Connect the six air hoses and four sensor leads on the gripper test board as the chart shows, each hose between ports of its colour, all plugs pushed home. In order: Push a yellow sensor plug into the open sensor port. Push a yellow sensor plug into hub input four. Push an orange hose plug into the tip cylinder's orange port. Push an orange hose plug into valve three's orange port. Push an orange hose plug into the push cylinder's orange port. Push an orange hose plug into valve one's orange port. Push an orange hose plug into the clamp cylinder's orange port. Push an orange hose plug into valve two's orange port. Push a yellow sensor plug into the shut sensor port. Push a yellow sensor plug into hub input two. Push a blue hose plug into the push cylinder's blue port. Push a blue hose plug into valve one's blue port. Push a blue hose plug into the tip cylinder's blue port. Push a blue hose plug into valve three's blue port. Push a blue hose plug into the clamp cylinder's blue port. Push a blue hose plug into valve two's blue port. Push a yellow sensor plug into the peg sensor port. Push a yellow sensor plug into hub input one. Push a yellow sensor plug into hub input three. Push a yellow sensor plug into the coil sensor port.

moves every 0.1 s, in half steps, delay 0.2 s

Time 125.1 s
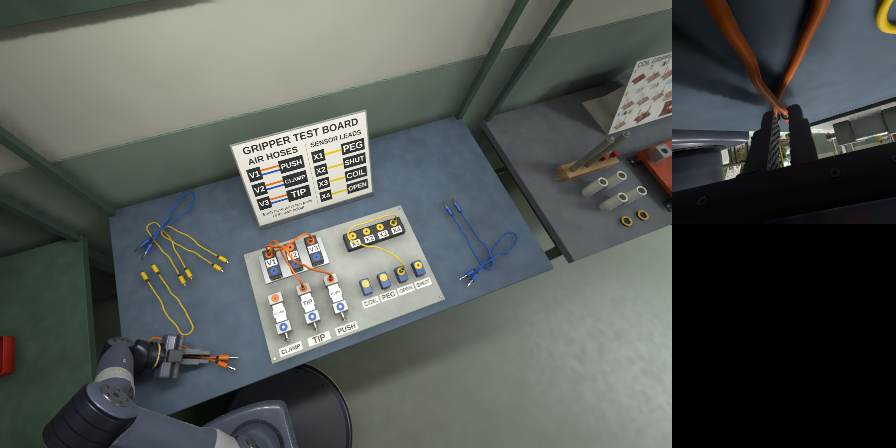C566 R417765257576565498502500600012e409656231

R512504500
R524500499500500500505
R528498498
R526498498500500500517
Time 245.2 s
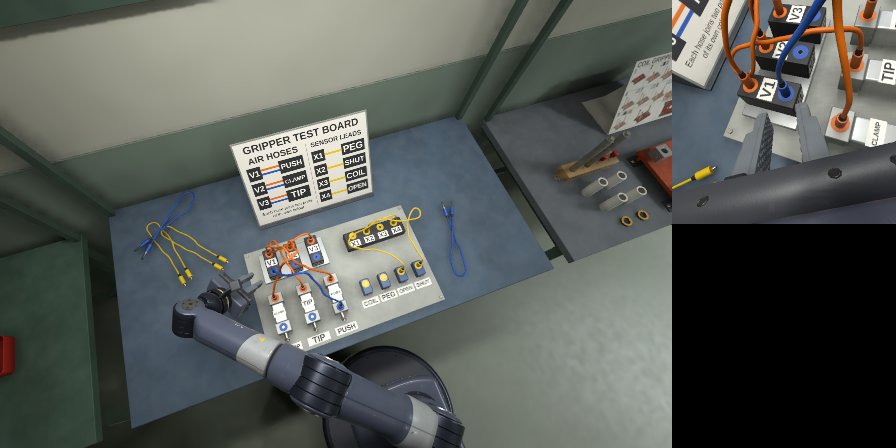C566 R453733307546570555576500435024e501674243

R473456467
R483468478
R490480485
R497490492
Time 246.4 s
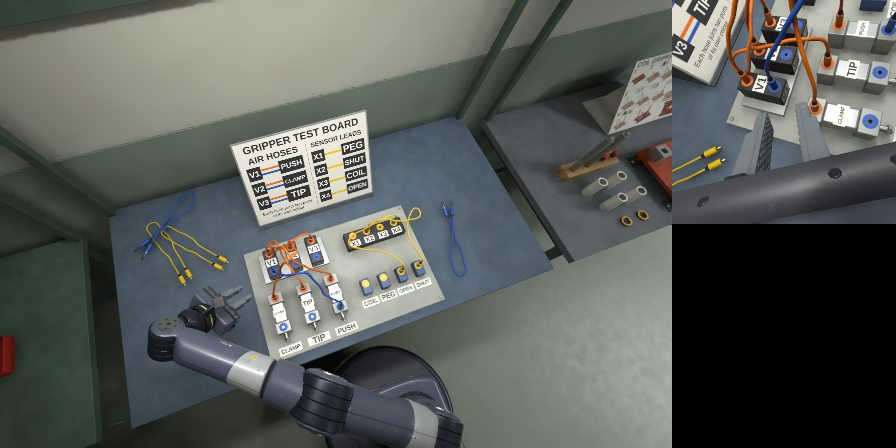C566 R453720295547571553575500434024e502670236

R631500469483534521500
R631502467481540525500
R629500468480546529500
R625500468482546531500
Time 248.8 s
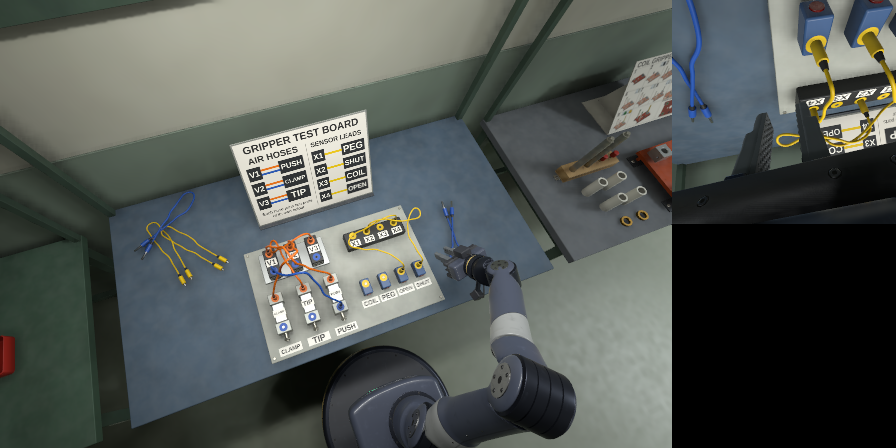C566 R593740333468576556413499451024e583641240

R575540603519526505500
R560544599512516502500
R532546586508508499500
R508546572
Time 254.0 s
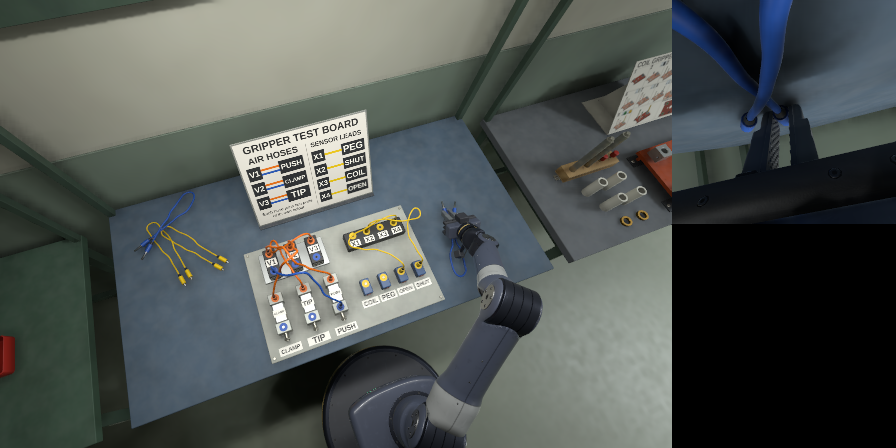C566 R611766378481559578403500477012e598671279

hold
R502498498
hold
R500498498
hold
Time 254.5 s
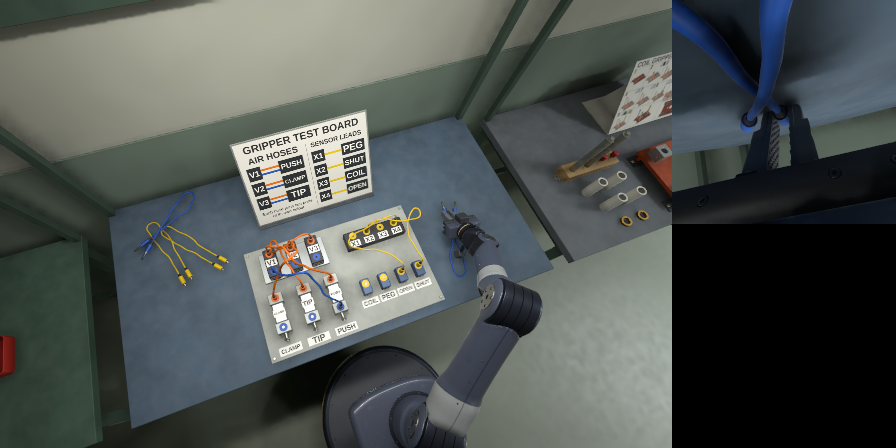C566 R611766378481559578403500477012e598671279

hold
R500476498
R500452498
R500428498500498500500
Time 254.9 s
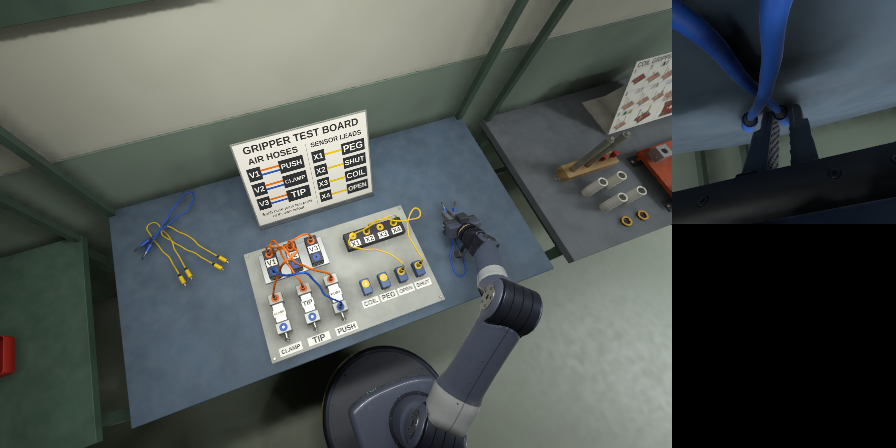C566 R611766378481559578403500477012e598671279

R497418496498494500500
R493420493492484499500
R488432488483474496500
R490446483477462491500
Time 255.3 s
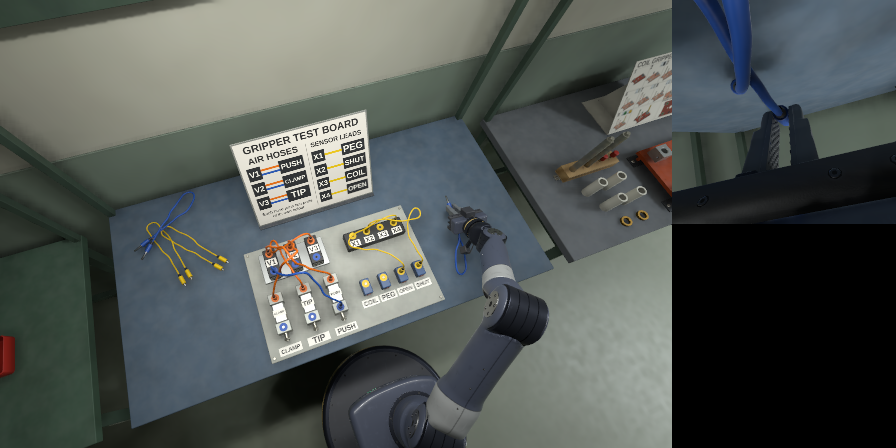C566 R611752377480560578403500475012e596664273

R489452479474454486500
R491458477471450482500
R490460475471448480500
R492462475473448478500
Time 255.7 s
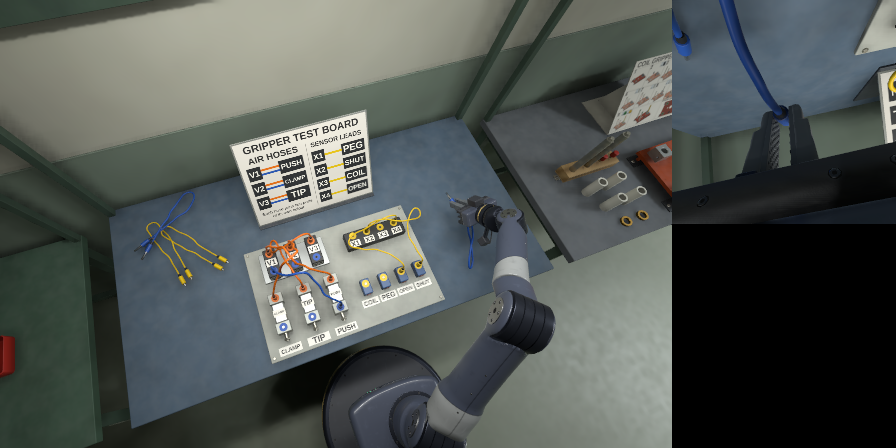C566 R608740374466573560413501450012e596661270

R490462475476448475500
R491462477480448473500
R493462477482446472500
R495462477486446470500
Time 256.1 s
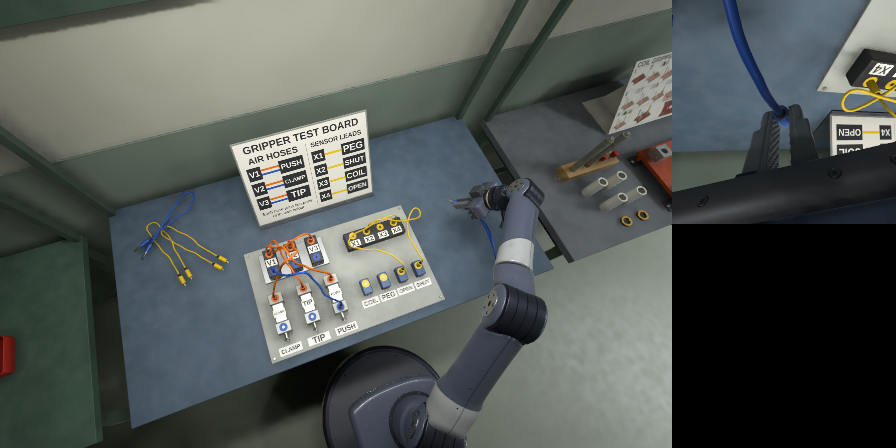C566 R607731369464588529438501421012e596666275

R497462478488448469500
R495458478491448467500
R497460480495448466500
R497456480498446472500
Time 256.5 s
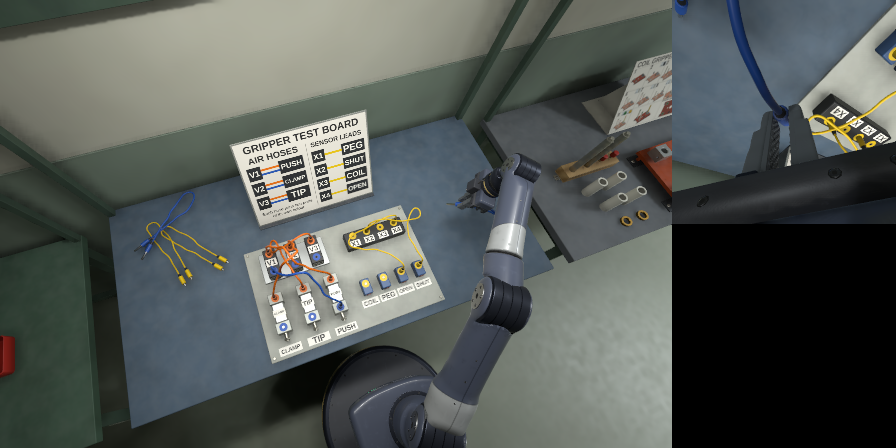C566 R606723364478597507473501404012e592670280

R496454482499446480500
R492452483503442490500
R489448481501438496500
R491450479500440500500
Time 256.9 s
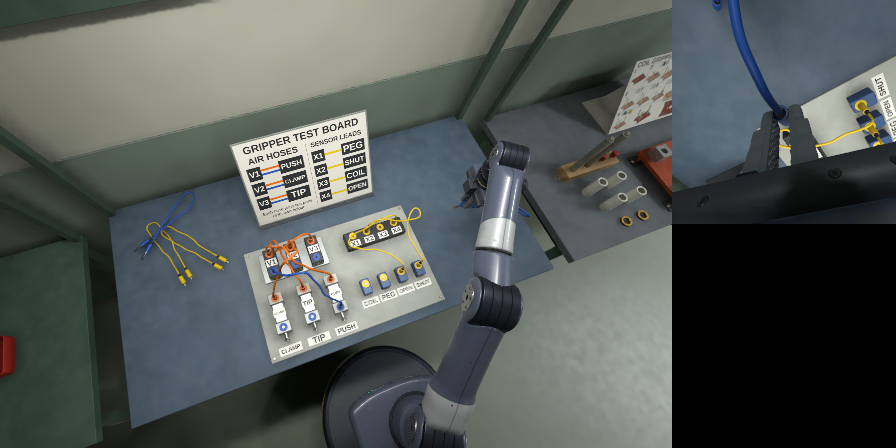C566 R606714360498600500513500401012e586667279

R491450481500440500500
R492450483503440495500
R492450483509442491500
R492452485514444488500
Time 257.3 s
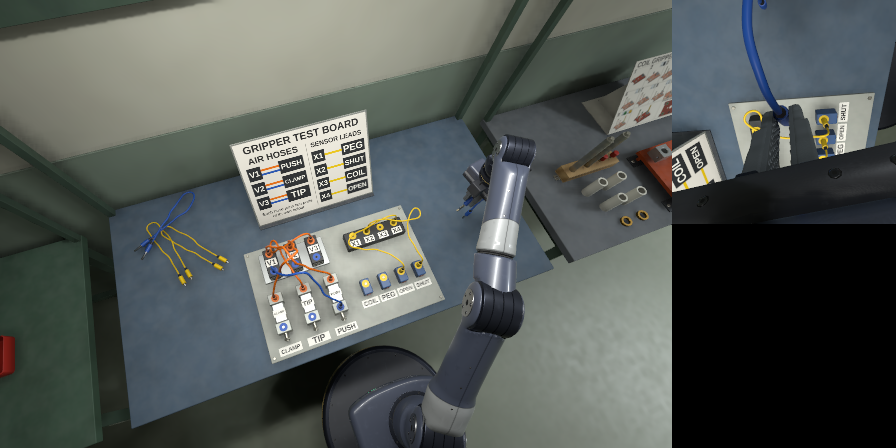C566 R604703356500600500557500418012e585663276

R494454487520446485500
R494452487524446486500
R496452486527446488500
R498452484527446492500
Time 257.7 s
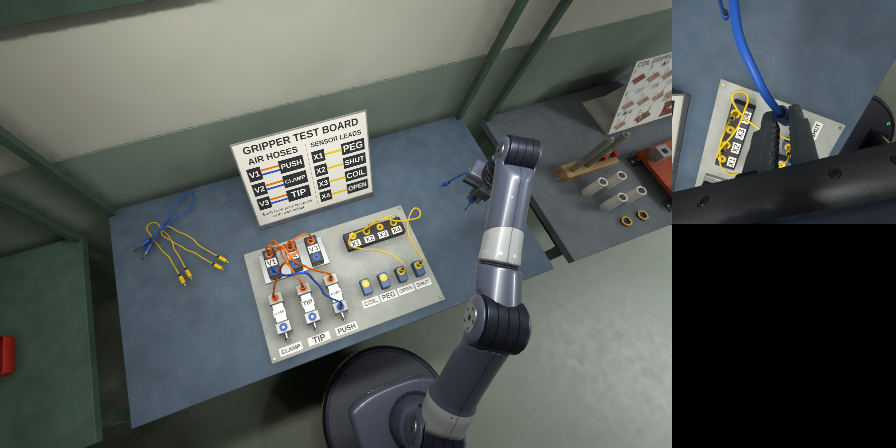C566 R602693353506599511586500449012e581654267

R497454482527446494500
R501456478530446498500
R505460475528448500500
R508468473527448504500
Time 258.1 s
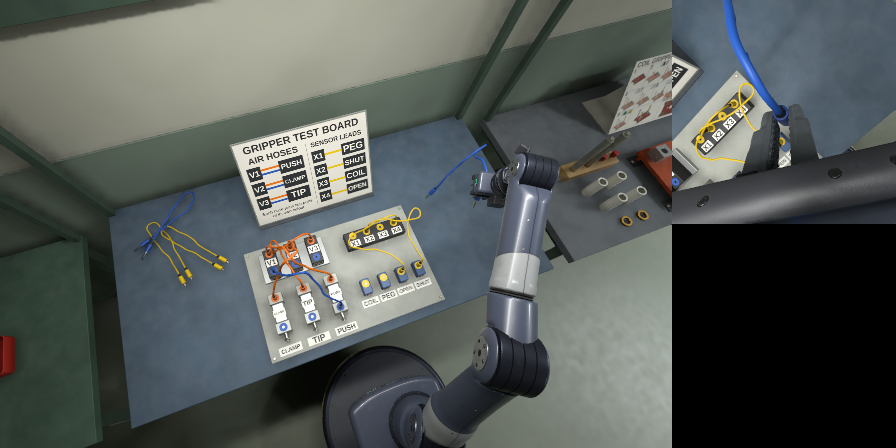C566 R601683350504594534599500489012e579644251

R514478470527450506500
R522486467525452509500
R525492464521456509500
R529502464517464508500
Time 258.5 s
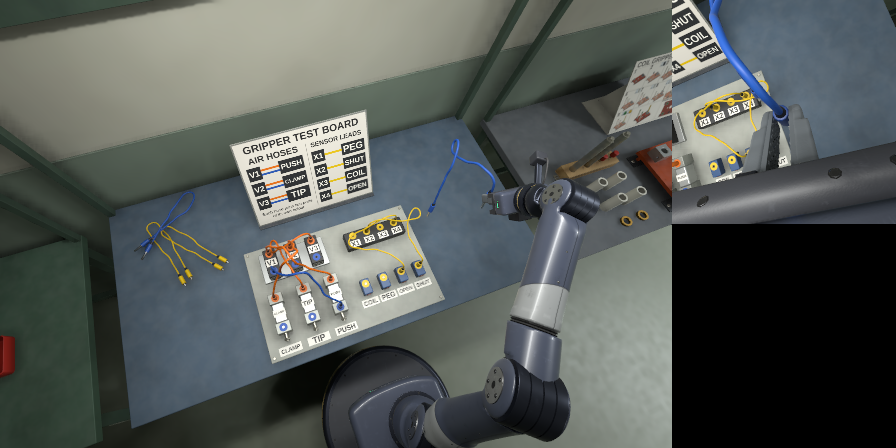C566 R603676344485585551596501528012e580640238

R531506463513472506500
R528508468507482503500
R521506477502492502500
R512502486
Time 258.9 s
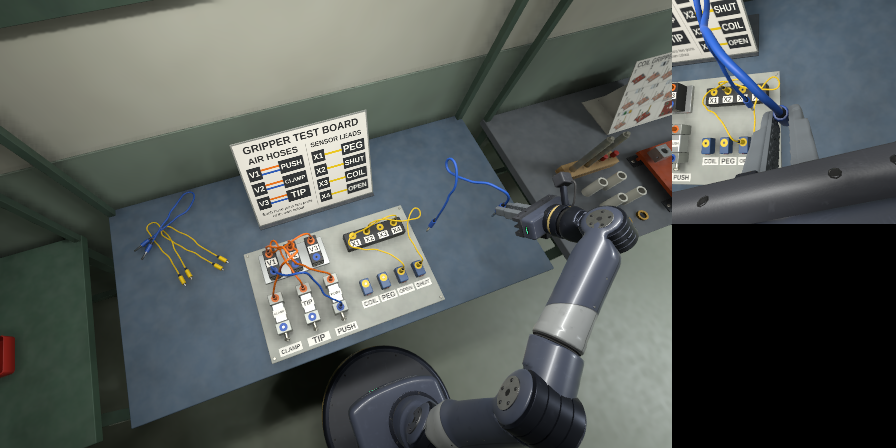C566 R609676336465576555584500554012e584639235

hold
R500500500500500500500
hold
hold
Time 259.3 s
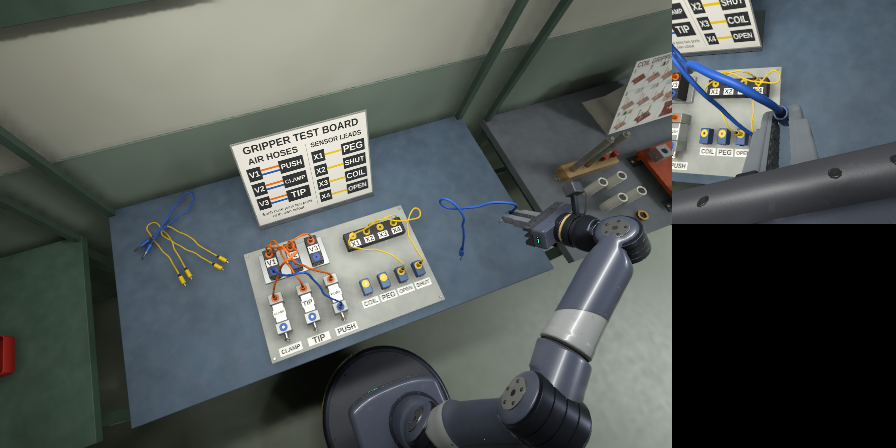C566 R612677333463575554582500557012e585639234

hold
R500500498
B502497500
B509489500
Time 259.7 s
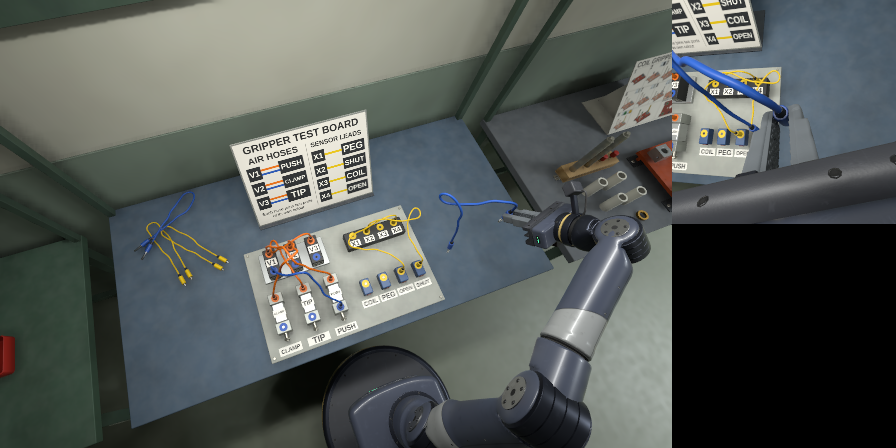C566 R612677333463575554582500557012e585639234

B520478500
B529468501
B534462501
B535461500
